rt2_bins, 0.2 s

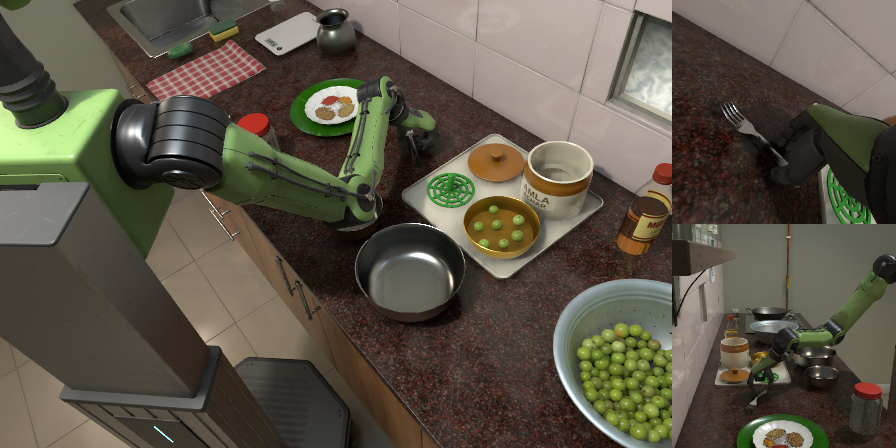R 538 -446 21, -3 6 -100, 46 -88 -7, 32, tips 15 23 125, 23 70 125, 7 71 125, -10 40 66. Base. Camera -431 -501 894, 63 19 -76, 13 -98 -15

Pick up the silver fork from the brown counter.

0 128 128 125 128 128 130 170 128 128 128 128 128 128 128 128 128 128 128 128 128 128 128
